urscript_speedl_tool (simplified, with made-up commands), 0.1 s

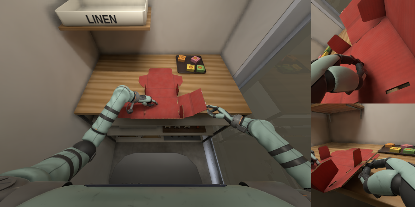R 264 507 247, -78 62 3, -9 -16 98, 0, tips 27 66 79, 23 90 103, 5 34 53. L -44 568 348, 13 99 5, -92 14 -37, 0, tips 28 -66 79, 24 -92 102, 4 -34 54. Base. Head 0 52. Camera 1389, 0 84 54, 100 0 0

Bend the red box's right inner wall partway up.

right: speedl(in_tool([0.110, 0.093, -0.018, 0.54, -0.39, -0.30]), a=5)
right: rq_move(255)
right: set_thumb([0.000, 0.000, 0.000])
right: set_index([0.000, 0.000, 0.000])
right: set_middle([0.000, 0.000, 0.000])
left: speedl(in_tool([0.000, 0.000, 0.000, 0.00, 0.00, 0.00]), a=5)
left: rq_move(255)
left: set_thumb([0.000, 0.000, 0.000])
left: set_index([0.000, 0.000, 0.000])
left: set_middle([0.000, 0.000, 0.000])
set_base([0.000, 0.000, 0.00])
set_head([0.00, 0.00])
